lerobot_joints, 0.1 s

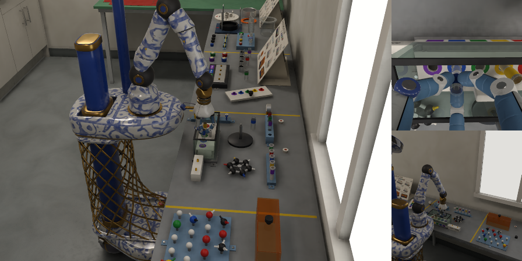R joints 2 18 -15 139 13 26 -89, 339 -79 120, -3 2 -100, 49 87 1, 10, tips 0 -12 146, 10 4 145, -13 8 146. Torso joints 582. Base. Camera 520 -1665 1173, -11 83 -55, 99 12 -1
{"j1.pos": 2.4, "j2.pos": 17.9, "j3.pos": -15.4, "j4.pos": 139.0, "j5.pos": 12.6, "j6.pos": 26.3, "j7.pos": -89.4, "grip.pos": 7, "thumb_x.pos": 0.0, "thumb_y.pos": -12.0, "thumb_z.pos": 145.6, "index_x.pos": 10.2, "index_y.pos": 4.3, "index_z.pos": 145.1, "middle_x.pos": -13.1, "middle_y.pos": 8.0, "middle_z.pos": 145.9, "t1.pos": 582.5, "forward.pos": 0.0, "left.pos": 0.0, "turn_left.pos": 0.0}

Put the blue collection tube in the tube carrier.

{"j1.pos": 3.3, "j2.pos": 19.6, "j3.pos": -14.3, "j4.pos": 139.3, "j5.pos": 13.9, "j6.pos": 24.3, "j7.pos": -90.5, "grip.pos": 0, "thumb_x.pos": 0.0, "thumb_y.pos": -3.0, "thumb_z.pos": 141.3, "index_x.pos": -2.1, "index_y.pos": -1.2, "index_z.pos": 138.3, "middle_x.pos": -0.2, "middle_y.pos": 0.0, "middle_z.pos": 139.2, "t1.pos": 582.7, "forward.pos": 0.1, "left.pos": 0.1, "turn_left.pos": 0.0}
